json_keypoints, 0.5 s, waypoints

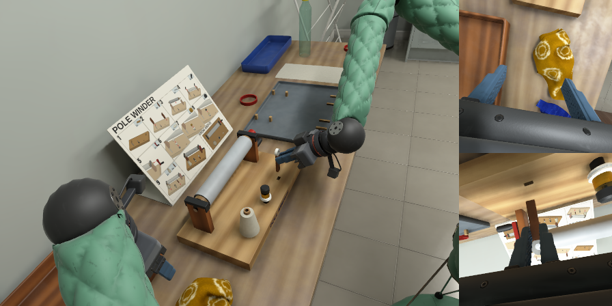R 617 141 115, 79 21 -58, -23 97 4, 13. L 545 623 257, 18 -22 -96, -96 -26 -12, 82. Base. Camera 182 702 732, 59 -50 -63, -72 -68 -13
{"right": {"points": [523.2, 115.7, 185.1, 621.2, 124.9, 114.5, 613.7, 156.7, 115.8]}, "left": {"points": [523.4, 649.0, 372.5, 496.3, 609.2, 251.3, 593.9, 636.0, 263.7]}, "base": [0.0, 0.0, 0.000]}

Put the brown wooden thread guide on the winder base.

{"right": {"points": [520.5, 120.6, 167.4, 617.7, 136.7, 98.2, 612.4, 156.1, 98.2]}, "left": {"points": [523.9, 647.8, 373.0, 496.9, 608.0, 251.8, 594.5, 634.7, 264.1]}, "base": [0.0, 0.1, 0.000]}
